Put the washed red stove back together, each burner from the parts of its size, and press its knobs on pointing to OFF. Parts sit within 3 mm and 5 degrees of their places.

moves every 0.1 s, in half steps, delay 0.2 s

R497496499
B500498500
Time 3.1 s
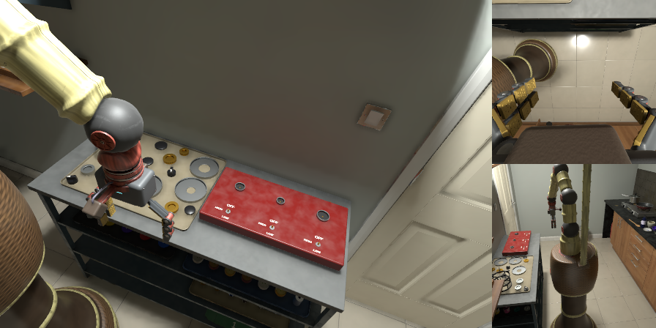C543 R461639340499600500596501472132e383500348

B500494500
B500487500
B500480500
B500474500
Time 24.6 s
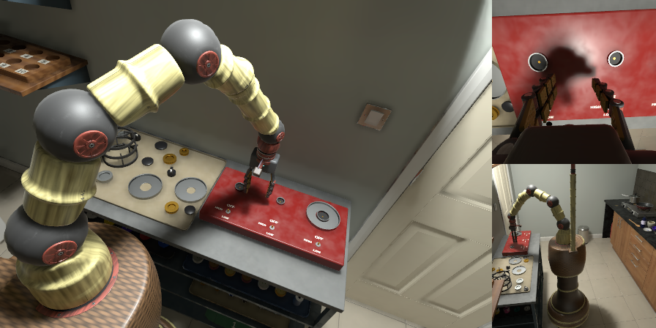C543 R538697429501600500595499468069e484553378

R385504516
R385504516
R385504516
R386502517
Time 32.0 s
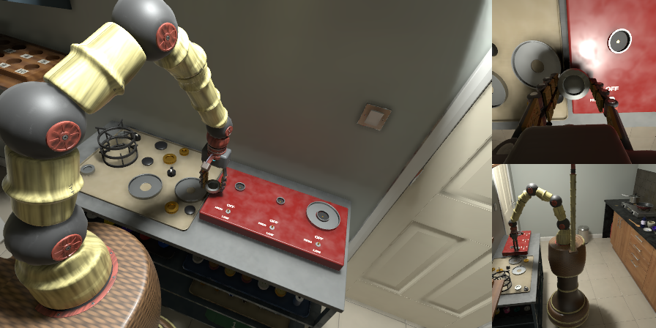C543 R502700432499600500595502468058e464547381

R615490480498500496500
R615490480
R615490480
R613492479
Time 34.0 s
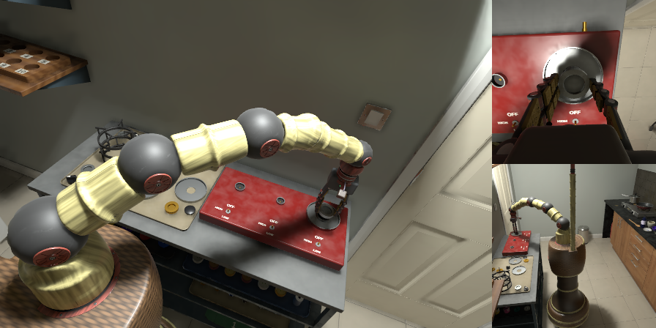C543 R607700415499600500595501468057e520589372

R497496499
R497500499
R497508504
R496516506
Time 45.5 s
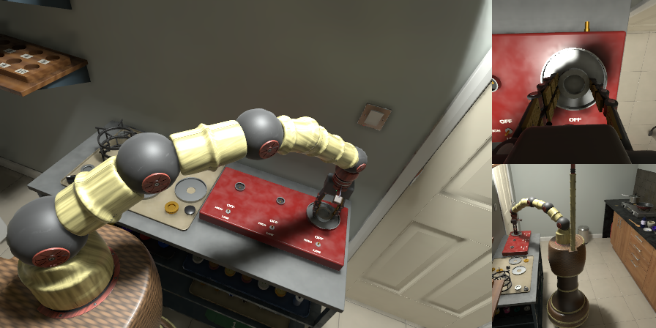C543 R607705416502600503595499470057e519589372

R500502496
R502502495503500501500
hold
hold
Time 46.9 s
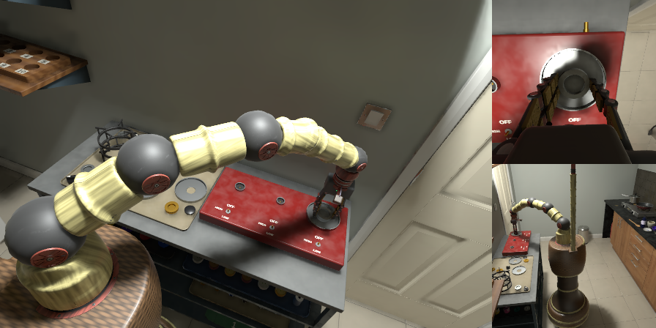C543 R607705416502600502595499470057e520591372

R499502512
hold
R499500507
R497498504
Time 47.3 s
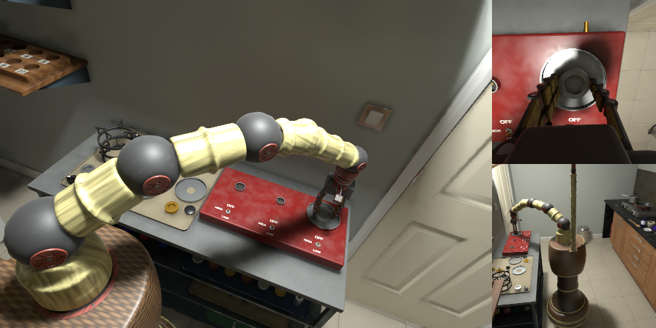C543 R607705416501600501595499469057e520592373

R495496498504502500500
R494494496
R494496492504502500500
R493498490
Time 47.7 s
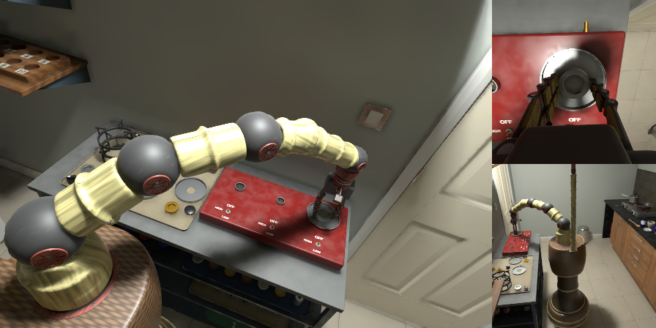C543 R607705416501600501595499469057e520592373

hold
R496500493
R497502495
R497504495
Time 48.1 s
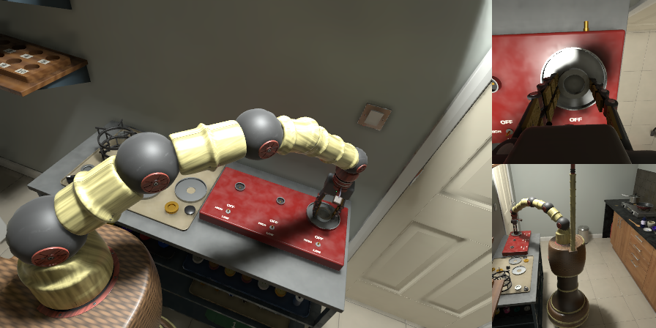C543 R607705415502600504595499468057e520589371

hold
R500504496
hold
R500504496
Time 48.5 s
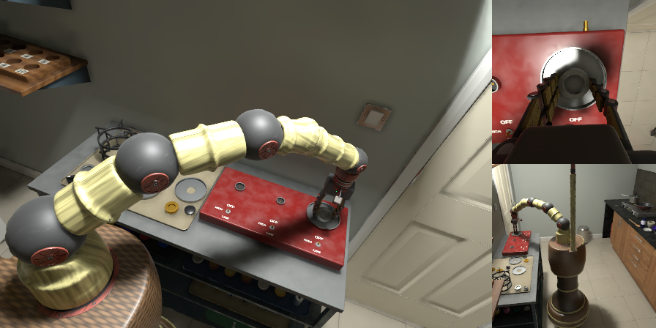C543 R607705415502600503595500468057e520590371

R502504495
hold
R504504494
R505502493
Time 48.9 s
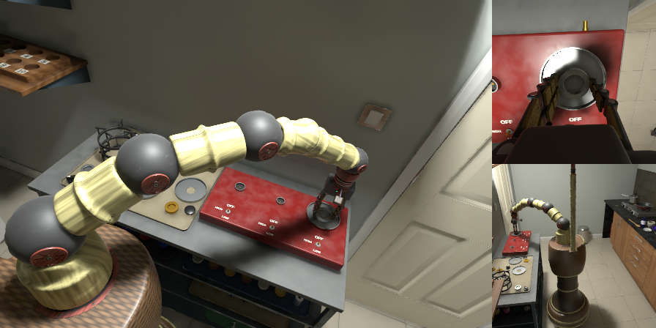C543 R607705415501600503595500468057e520591371

hold
R506502490
hold
R503502492
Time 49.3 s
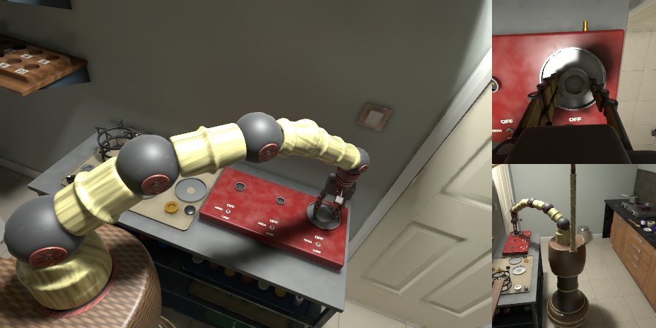C543 R607705415500600503595501468057e521592371

R499502494498502496500
R496500496
R494500496499502498500
R492500497
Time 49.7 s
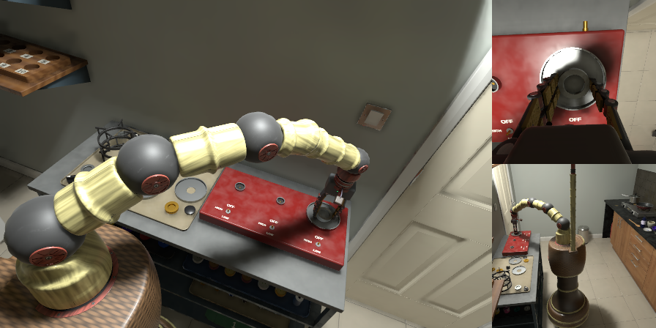C543 R607705415500600504595501468057e521591371

R490502498
R491502500500500500500
R491502500500498500500
R494502501
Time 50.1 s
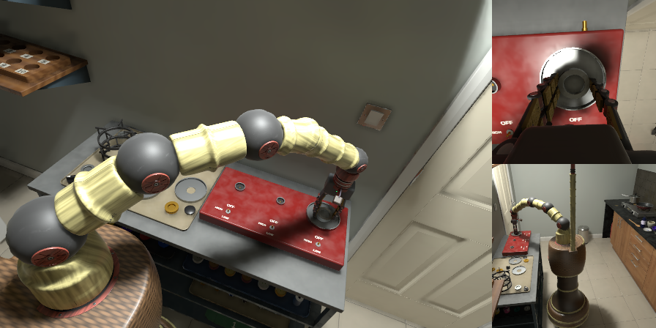C543 R607705415502600503594499467057e520590371

R495502498
R497504495501498502500
hold
R496504493
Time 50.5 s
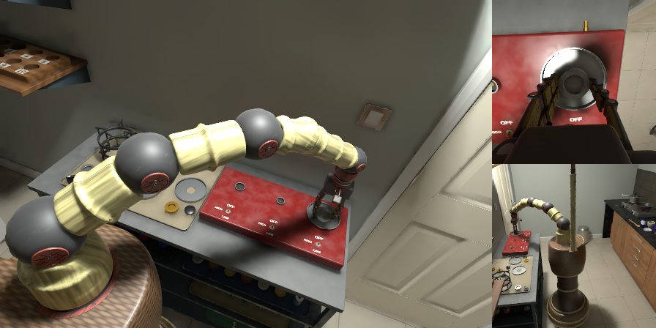C543 R607705416502600502595499468057e520590372

R495504491
R496504488
R495504487
R495506485500500500500
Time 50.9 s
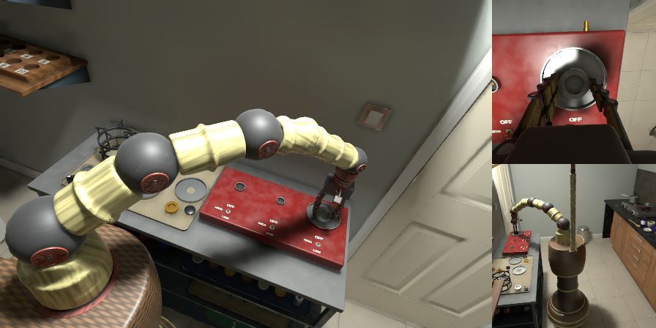C543 R607705415502600503595499469057e520590372

R493506481
hold
R492506484
R492506488496502502500
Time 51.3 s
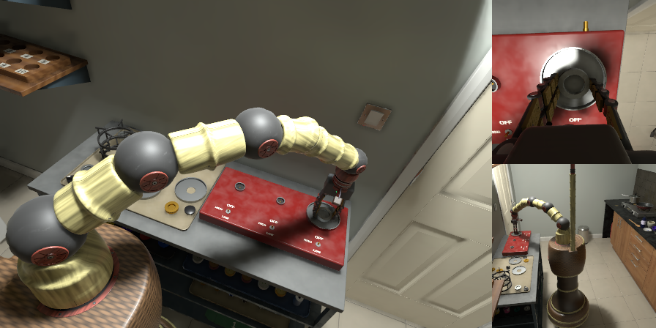C543 R607705415503600504595499469057e519589371

R494506492496504502500
R494506496
R496506500
R495506503
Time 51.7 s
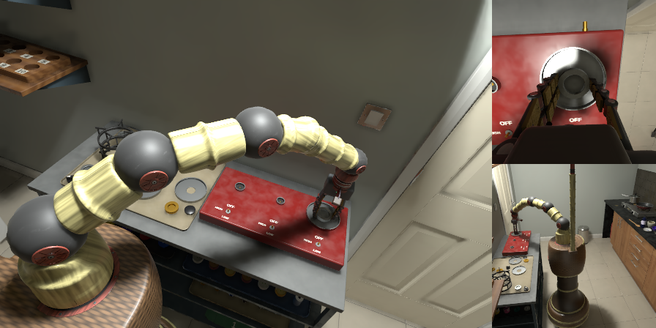C543 R607705415503600504595499467057e519588371

R495506503
R496506504
R496504502501498502500
R496504497
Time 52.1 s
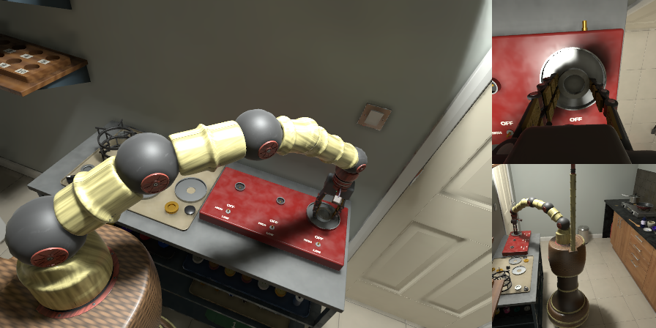C543 R607705415502600502594499467057e520590372

R496504496
hold
hold
hold
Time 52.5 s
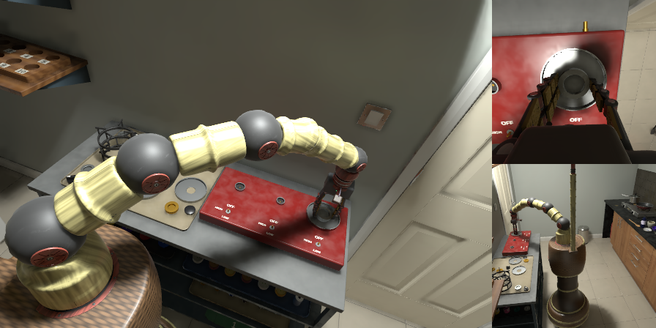C543 R607705416502600502595499468057e520591372

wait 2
R494504496
R491504496
hold
R489504496
R489504496
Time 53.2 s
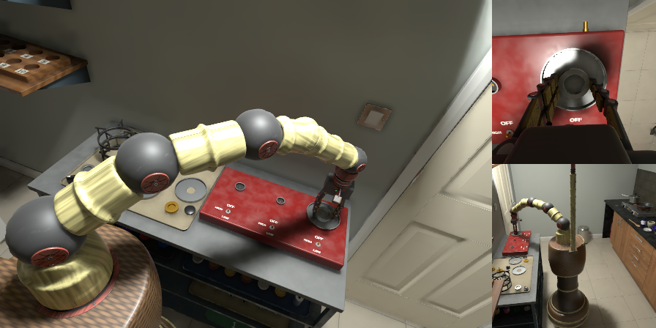C543 R607705416502600503595499468057e520590372

R487504496
R485504496501500502500
R483504497
R481506498
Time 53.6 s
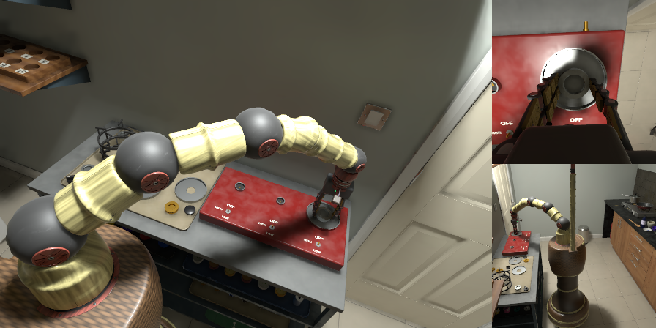C543 R607705416503600503595498468057e519589372

hold
R481506498
hold
hold
R495494498500500500500
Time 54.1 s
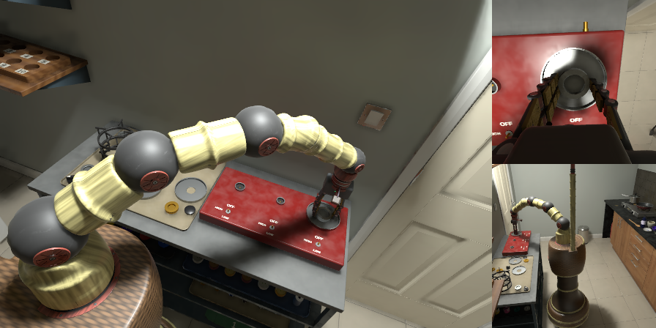C543 R607705416504600503595498468057e519587372

hold
hold
hold
R496496497500500500500
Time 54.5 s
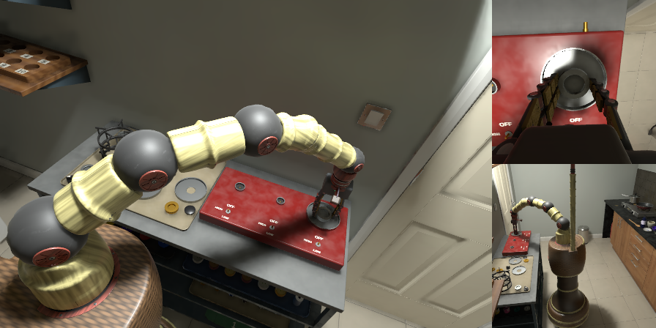C543 R606705416505600503595497468057e518587372

hold
hold
hold
R496496497500500500500
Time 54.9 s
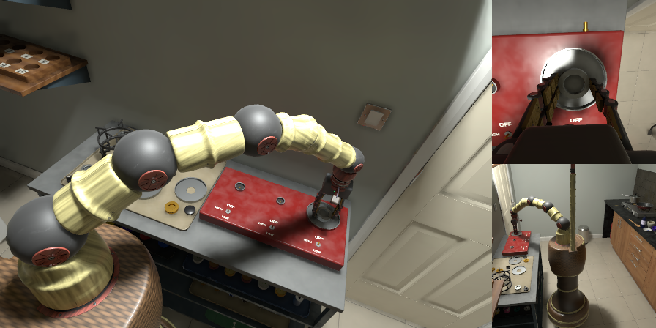C543 R606705416505600503595496468057e518587372

hold
hold
hold
R497496499500500500514
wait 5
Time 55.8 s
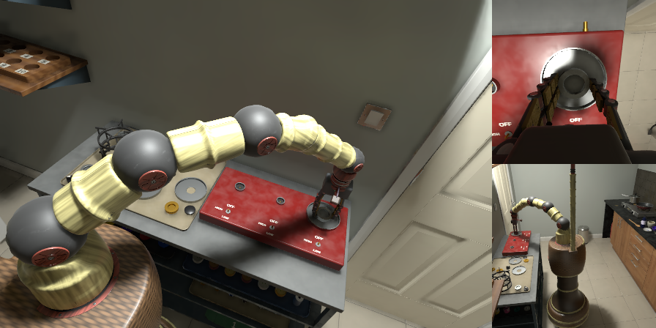C543 R606705416505600503595497468057e518588372

hold
hold
R496494497
R490492498501500502500
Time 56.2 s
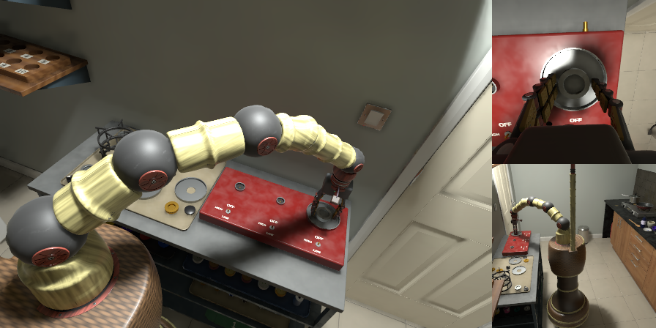C543 R607705416505600503595497468071e518588372

R484490499501500506500
R486480498
R493470499
R496462500
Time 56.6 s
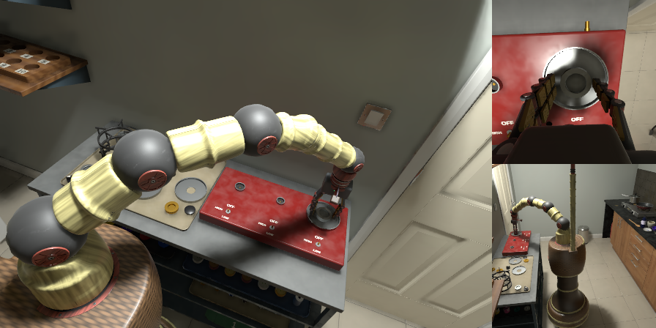C543 R605704416503600503595498468071e518587371

R496464500
R496472497
R499478498
hold
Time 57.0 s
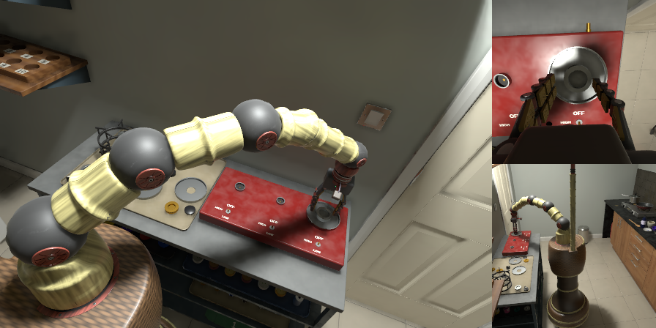C543 R604699416502600503595499468071e517584371

hold
hold
hold
hold
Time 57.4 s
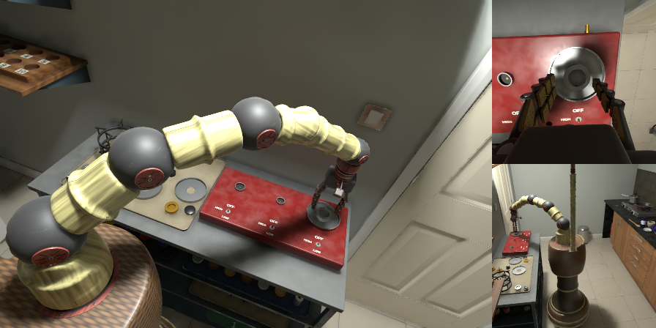C543 R605696416502600503595499468071e517583371

hold
hold
R496496500
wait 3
R480496505500500500504
R458496514
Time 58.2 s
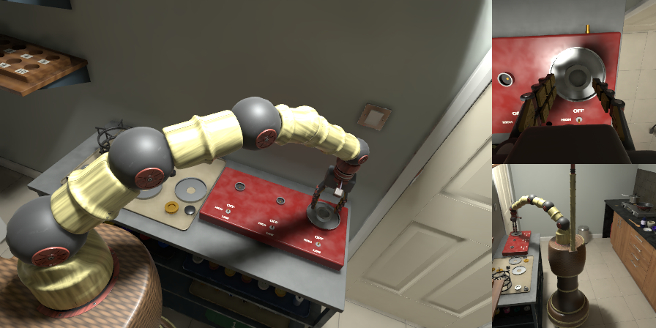C543 R605696416502600503595499468071e517583371

R429498529
R412498538500500500500
R397500545
R392500548498500501500
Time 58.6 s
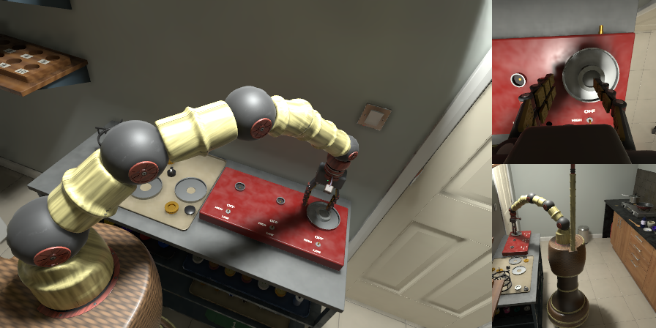C543 R597697419502600503595499468074e513578373

R389500547
R389500547499500503500
R389500547
R387500548499500503500
